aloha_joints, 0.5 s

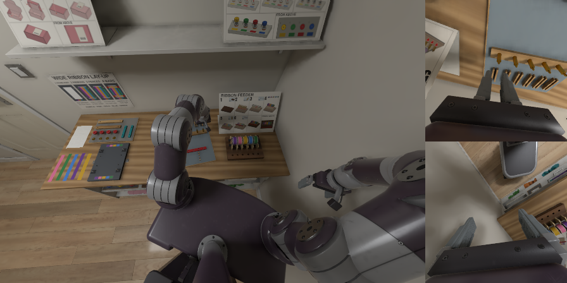R joints 31 -11 43 117 0 31 -31, 277 -319 308, 0 0 -100, 0 100 0, 94. L joints 11 46 52 48 -26 17 47, 564 313 111, 29 18 -94, -56 83 -1, 22. Torso joints 850. Base. Head 21 59. Camera 6 24 910, 48 18 -86, 36 -93 0
[0.187, 0.807, 0.904, 0.838, -0.452, 0.297, 0.816, 0.24, 0.543, -0.199, 0.755, 2.043, 0.000, 0.542, -0.543, 1.00, 0.850, 0.000, 0.000, 0.000, 0.367, 1.031]

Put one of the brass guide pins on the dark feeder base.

[0.187, 0.871, 0.909, 0.786, -0.483, 0.279, 0.847, 0.24, 0.543, -0.199, 0.755, 2.043, -0.001, 0.542, -0.542, 1.00, 0.850, 0.000, 0.000, 0.000, 0.366, 1.031]
